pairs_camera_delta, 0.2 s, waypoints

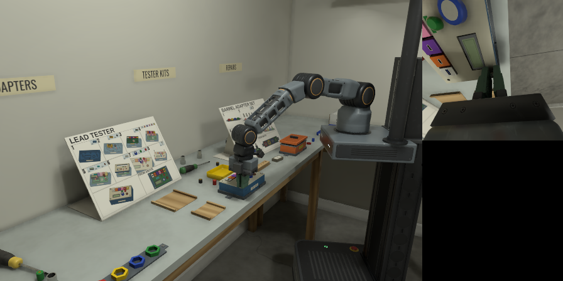R 118 161 1171, 0 96 28, 81 16 -56, 8. Base. Camera 540, -1 -96 -28

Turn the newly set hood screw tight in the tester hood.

position x=-1 y=+0 z=+0 rotation rx=+0.2 ry=+28.6 rz=+8.2 grip=-8 | base forward=+0 left=+0 turn_left=+0.0
